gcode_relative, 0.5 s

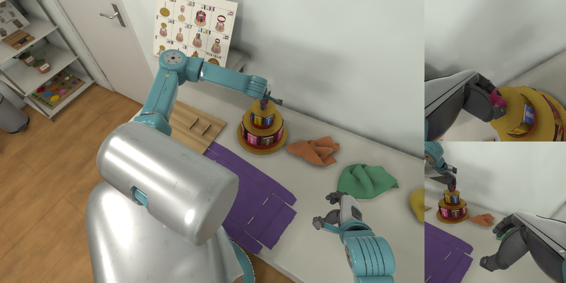R 418 -85 292, -15 40 -90, 93 37 0, 61, tips 15 9 124, 21 85 125, 4 85 125. L 533 389 215, 2 1 -100, -71 -70 -2, 19, tips 15 -27 124, 22 -62 126, 4 -60 125. Base. Camera 114 -177 990, 16 54 -83, 89 -44 -12

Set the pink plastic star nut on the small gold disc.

T1 G91 G1 X0.0 Y0.0 Z0.0 A0.0 B0.0 C0.0 S61.5
T2 G91 G1 X-0.4 Y0.0 Z1.0 A-0.8 B1.3 C-0.2 S22.6
T2 M100 (thumb) -1.7 16.8 4.0
T2 M100 (index) 0.5 -13.8 3.3
T2 M100 (middle) -0.5 -6.8 1.7
